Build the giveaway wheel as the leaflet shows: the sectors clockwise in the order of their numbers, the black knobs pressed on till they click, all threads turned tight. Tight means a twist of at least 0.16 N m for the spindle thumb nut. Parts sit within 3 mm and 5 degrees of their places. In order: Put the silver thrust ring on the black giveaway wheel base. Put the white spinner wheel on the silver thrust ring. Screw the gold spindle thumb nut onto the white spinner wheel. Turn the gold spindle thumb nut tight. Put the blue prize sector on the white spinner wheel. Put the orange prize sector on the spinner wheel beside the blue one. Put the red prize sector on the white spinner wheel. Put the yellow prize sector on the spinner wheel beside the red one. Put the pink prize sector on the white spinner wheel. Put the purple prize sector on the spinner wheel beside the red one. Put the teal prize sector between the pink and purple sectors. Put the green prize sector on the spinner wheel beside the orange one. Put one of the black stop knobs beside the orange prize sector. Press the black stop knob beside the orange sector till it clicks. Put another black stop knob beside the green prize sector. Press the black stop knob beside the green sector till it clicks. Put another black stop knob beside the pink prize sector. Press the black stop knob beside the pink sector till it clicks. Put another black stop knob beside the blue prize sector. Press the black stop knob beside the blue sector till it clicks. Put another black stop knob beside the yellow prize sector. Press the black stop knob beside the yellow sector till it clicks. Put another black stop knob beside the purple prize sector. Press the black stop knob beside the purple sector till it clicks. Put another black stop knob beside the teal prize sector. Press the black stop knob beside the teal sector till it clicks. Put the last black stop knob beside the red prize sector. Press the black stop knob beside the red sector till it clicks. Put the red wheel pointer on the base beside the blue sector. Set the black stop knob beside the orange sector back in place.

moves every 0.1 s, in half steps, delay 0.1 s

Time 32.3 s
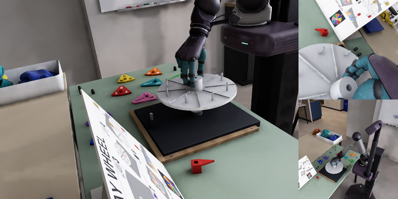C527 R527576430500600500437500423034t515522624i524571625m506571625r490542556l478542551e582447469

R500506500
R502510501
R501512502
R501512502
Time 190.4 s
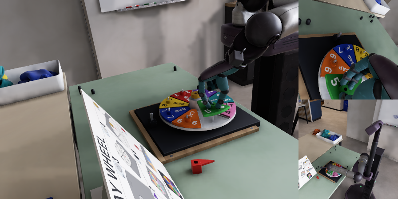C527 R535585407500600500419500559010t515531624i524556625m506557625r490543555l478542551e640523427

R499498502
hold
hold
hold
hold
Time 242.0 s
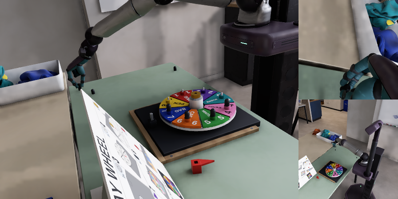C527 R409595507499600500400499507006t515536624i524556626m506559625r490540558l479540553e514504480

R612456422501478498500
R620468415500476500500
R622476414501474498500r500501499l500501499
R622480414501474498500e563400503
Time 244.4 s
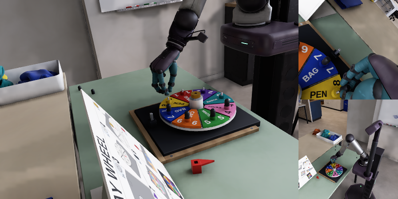C527 R505586440500600500417500444006t515536624i524556626m506559625r490543556l478542551e567457459

R505500504
R508504502
R508512502
R506520502
R503524503
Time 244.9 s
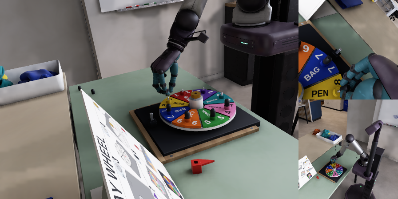C527 R505587440500600500417500444006t515536624i524556626m506559625r490543556l478542551e567458457

R501522502
R501514504
hold
R501502502
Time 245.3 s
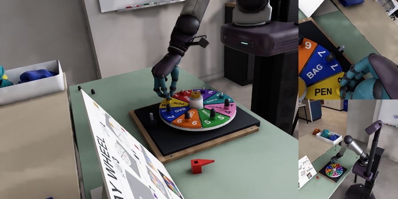C527 R506590440500600500417500444006t515536624i524556626m506559625r490543556l478542551e566460454

hold
hold
Rt501509497i499494498m500495498
Rt500503499i500498499m500498499
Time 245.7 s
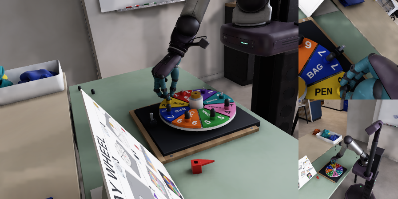C527 R506591440500600500417500444006t515536624i524556626m506559625r490543556l478542551e566461454

R501498502t500499500i500501500m500501500
Rt500497500i500504500m500503500
Rt500495500i500505500m500505500
Rt501490500i500512500m500511500r500500503l501498502
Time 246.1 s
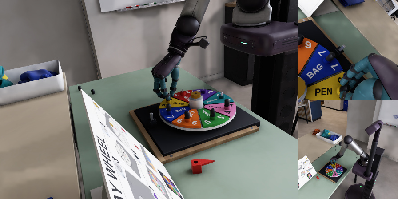C527 R506591440500600500417500444011t514534624i524558626m506561625r490543556l478542551e566460454

Rt501493500i500509500m500507500r500499504l500499503
Ri500505500m500502500r500498507l500498506
Rr500499504l500500504
Rr500500504l500500502
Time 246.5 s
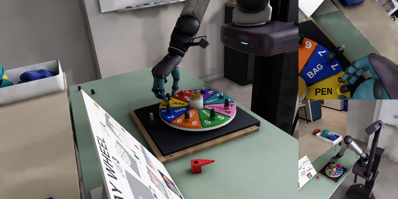C527 R506591440500600500417500444027t515526624i524568626m506568625r490541562l478540556e566460454

Rr500500502l501500502
Rr500500502l500500502
R501494502r500500502
R501476502l500500501
R498460501r500499501
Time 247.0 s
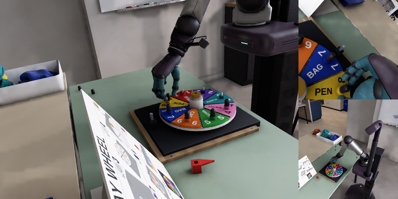C527 R506590440500600500417500444027t515526624i524568626m506567625r490541565l478540559e566460454

R477460492498500499500
R458476486l501499501
R458492486
R474502490
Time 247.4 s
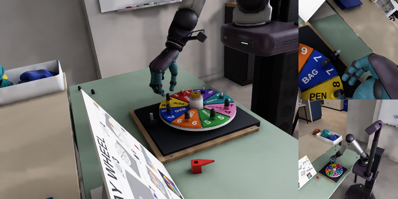C527 R502585438500600500417500444027t515526624i524568626m506567625r490540566l479539560e565457460

R492508498
R501514502
R503518505
R503518505
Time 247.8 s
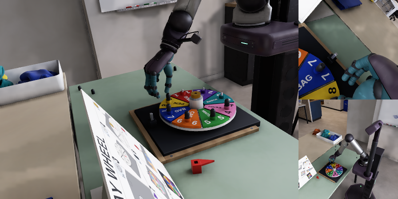C527 R500587438500600500417500444026t515526624i524568626m506567625r490540566l479539560e563458458

R503518505
R503516505
hold
Rt500498501
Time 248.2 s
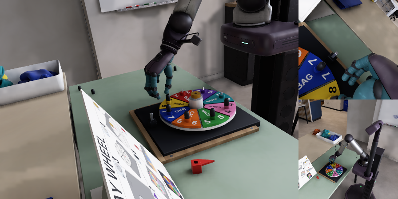C527 R500587438501600500417500444025t515528624i524568626m506567625r490540566l479539560e563459458

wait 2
R502502501t500497502
R498488501t499496502
R491468508499502502500e504476537
R478450519499504502500
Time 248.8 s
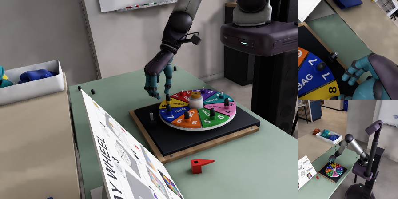C527 R499586438501600500417501444027t515525625i524568626m506567625r490540566l479539560e563458460

R451452547499512502500t500499500
R422470571499518502500t500501499
R400492590500522500500
R391506598500524500500t500501499e426518556
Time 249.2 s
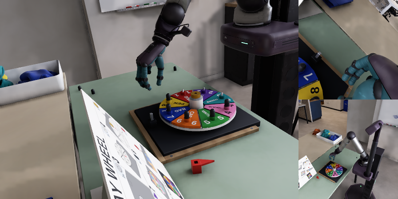C527 R489580446500600500413500451027t515525625i524568626m506567625r490540566l479539560e558455470

R390510602500526500500
R389512604500526500500
R390512602499526502500
R390514602499524502500
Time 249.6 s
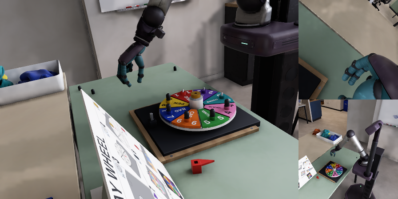C527 R471583462501600500407501463027t515526624i524568626m506567625r490540566l479539560e546459480

R391514600499524502500
R390516602500524500500
R388516601500526500500
R389516599500526500500
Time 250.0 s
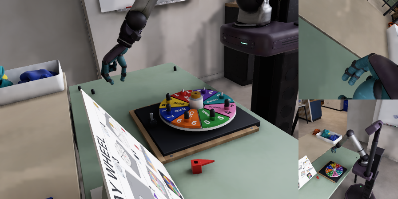C527 R453585478500600500403500476027t515526624i524568626m506567625r490540566l479539560e535466485

R391518598499526502500
R391522598499526502500
R393528599499524502500
R397536593500524500500
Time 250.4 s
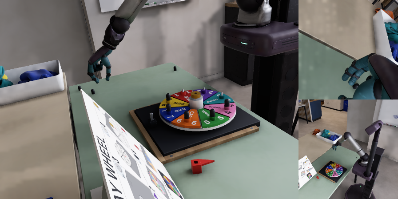C527 R434589494500600500400500490027t515526624i524568626m506567625r490540566l479539560e525479483

R413546579502520501500
R435552561501516502500e451592503
R461540537e467564505
R482522518e482536503
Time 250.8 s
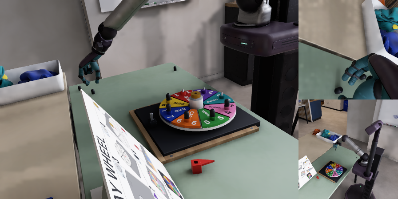C527 R422597505501600500400501500027t515526624i524568626m506567625r490540566l479539560e517493483

R494508507499502502500e493514502
R501502502e498506501
hold
hold
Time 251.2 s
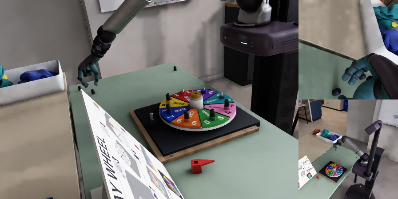C527 R421598506500600500400500501027t515526624i524568626m506567625r490540566l479539560e516495483

hold
hold
hold
R502496501
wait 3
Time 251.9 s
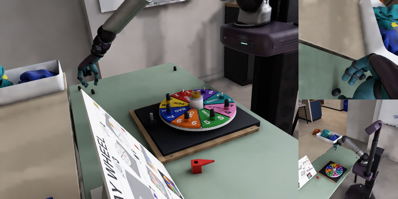C527 R421598506500600500400500501027t515526624i524568626m506567625r490540566l479539560e516495483

hold
R502518501
R502538501t500505500i500494500m501496500
R502548501
R502544501t500505500i500494499m500496500
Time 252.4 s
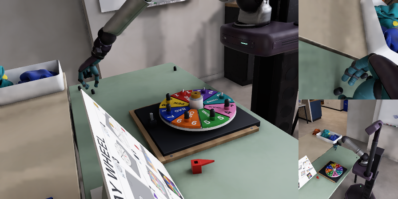C527 R421602506500600500400500501020t515529624i524563626m507564625r490540566l479539560e515497485

R502528499t500504500i500494499m500496500
Rt500504500i500495500m500496500
R504504501t500504500m500496500
Rt500504500i500496500m500496500
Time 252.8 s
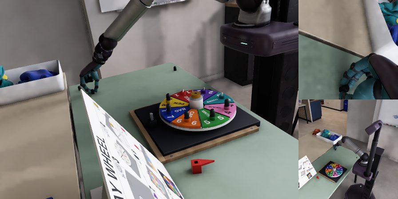C527 R421606505500600500400500501010t515534624i524558626m506560625r490540566l479539560e514499486

Rt500499500m500495500
Rt500503499i499498499m500499499
R502500501t501509497i498497498m500498498r500501498l500500498
Rt502515495i498496498m499497498r500500497
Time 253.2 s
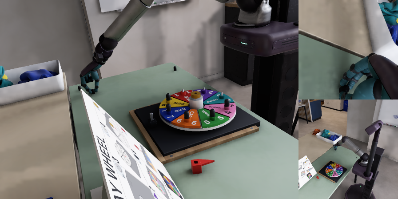C527 R421606506500600500400500501008t515534624i524556625m507558625r490540566l479539559e514499486

Ri499495498m499496498r500500497l501500497
Rt501512496i499494498m500495498r500500497
R502482501t501509497i499495498m500496498r500500497l501501497
R502452501t501507498i499496499m500497499r500500497
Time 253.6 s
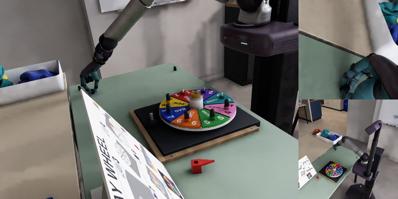C527 R421606506500600500400500501007t515536624i524557625m506559625r490540562l479539556e514499486

R516424494500494500500r500500497l500500498
R542408483500484500500r500500497l500500498
R574416467500472500500l500500498e551394512
R602434454500462500500
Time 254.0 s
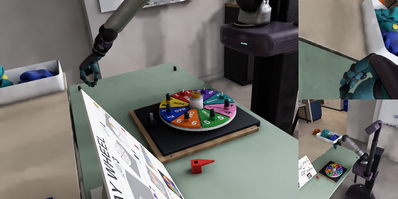C527 R426593503500600500400500494007t515536624i524557625m506559625r490540558l479540553e519487486

R620454445500454500500t500508498i499495498m500496498r500501498l500501498
R629468441501450498500t501510497i499494498m500495498l500501499
R631476440501448498500t501511497r499501499l500501499
R631480440501448498500r499502499l500501499
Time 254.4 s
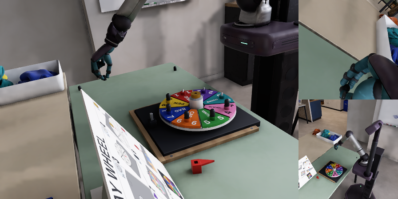C527 R446587495500600500405500469007t515536624i524556625m506559625r490541557l479541551e529470494

R631484440500448500500i499494498m500494498e554442530
R631484440498450499500
R631486440498450499500
R631486440498450499500
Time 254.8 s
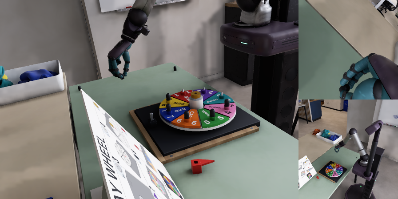C527 R466584485499600500417500444007t515536624i524556625m507558625r490542556l478542551e538461499

R631486440501448498500
R631486440501448498500
R631486440501448498500
R631488440498448499500
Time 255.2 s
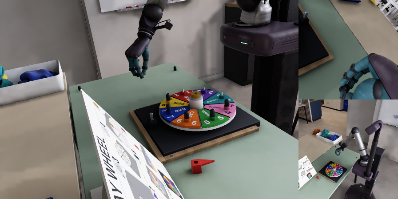C527 R487582475500600501437500423007t515536624i524556625m507558625r490542556l478542551e547454499

R631488442498450499500
R631488442499450498500
R631488442501450498500
R631490440501448498500
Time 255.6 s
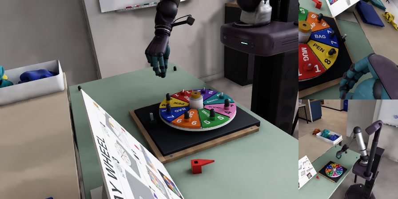C527 R508580466500600500461500408007t515536624i524556625m507558625r490542556l478542551e555450499

R631498442500450500500
R631506442498450499500
R619520448499454498500
R597536457499462498500
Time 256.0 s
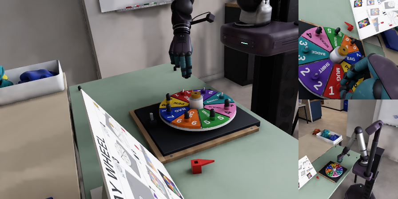C527 R529580456499600500487500401007t515536624i524556625m507558625r490542556l478542551e559447497

R566538471501474498500
R537528486
R516512494500494500500
hold
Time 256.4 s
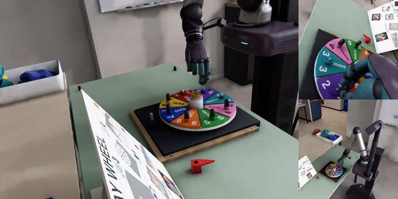C527 R537585452500600500499500400007t515536624i524556625m507558625r490542556l478542551e555450495

hold
R501500502
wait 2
R502500501
R504502501
R504512501e488508492
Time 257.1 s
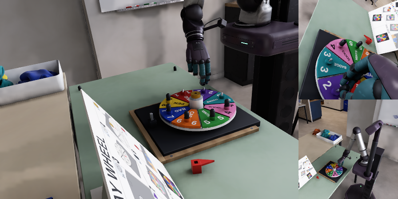C527 R538586452500600500499500400007t515536624i524556625m507558625r490542556l478542551e554450495

R504520501e476514491
R502526501e470518489
R502524501
hold
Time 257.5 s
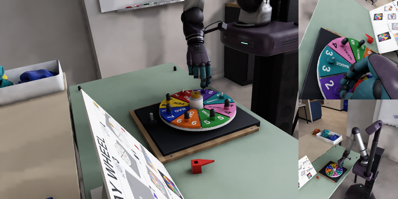C527 R538589452500600500499500400007t515536624i524556625m507558625r490542556l478542551e550452494

hold
hold
R501500502
hold
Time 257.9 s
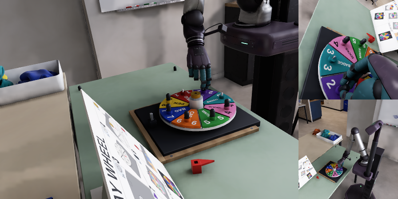C527 R538590452500600500499500400007t515536624i524556625m507558625r490542556l478542551e549453493

hold
Rt501506498i499497499m500497498
Rt500499500i500499500m500499500
Rt500498500i500502500m500502500
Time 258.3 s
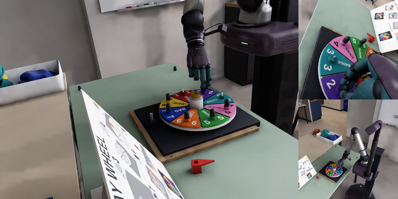C527 R538590452500600500499500400008t515534624i524556625m507559625r490542556l478542551e549453493

Rt500496500i500504500m500505500
Rt500492500i501511500m500509500r500499502l500499501
Ri500511500m500508500r500497503l501498505
Rt500496500i500506500m500504500r500499506l500499504
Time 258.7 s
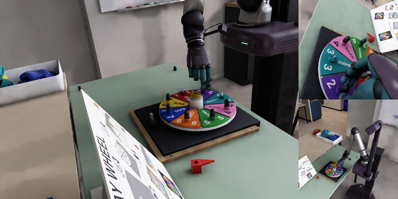C527 R538590452500600500499500400024t514527624i525566625m507567625r490541558l478540552e549453493

Rr500499504l501498504
Rl501499504
R502496501r500500502l501499504
R502486501r500500502
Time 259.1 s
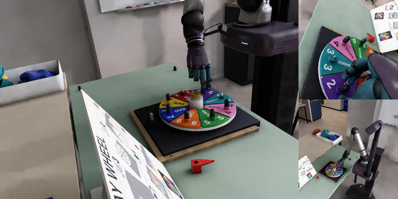C527 R538590452500600500499500400026t515526624i524567625m507568625r490540562l479539558e549453493

R501466502r500500502
R499460489r500500502
R495468467r500500502
R494486457
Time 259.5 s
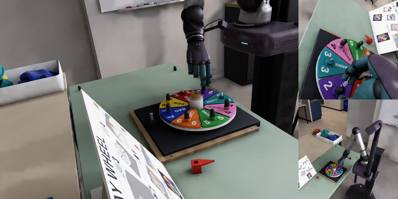C527 R538585450500600500499500400026t515526624i524567625m507568625r490540565l479539559e555450494

R495498465
R498506485
R499512498
R499516504
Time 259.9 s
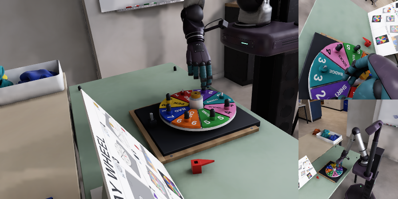C527 R537586446500600501499501400026t515526624i524567625m507568625r490540566l479539559e554451492

R501520504
R501518504
R501516504
Rt500499501
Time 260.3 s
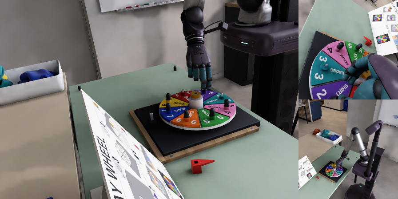C527 R537587446500600501499501400025t515528624i524567625m507568625r490540566l479539559e552452492

Rt500498501
hold
hold
R500502500t499497501
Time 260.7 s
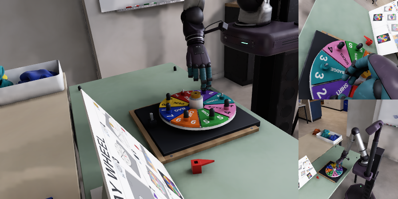C527 R537587446500600501499501400025t516528624i524567625m507568625r490540566l479539559e552452492

R500488500t499497502
R495462505496504501500t498496502
R484442518496510501500
R459448549498522501500t499499500
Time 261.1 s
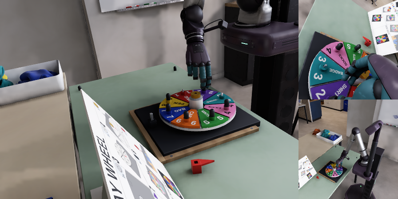C527 R536583447500600500497500400028t515524625i524567625m507568625r490540566l479539559e557449493

R433470576498536499500t500502499
R415494601500546500500
R410506612500550500500
R418512622500552500500
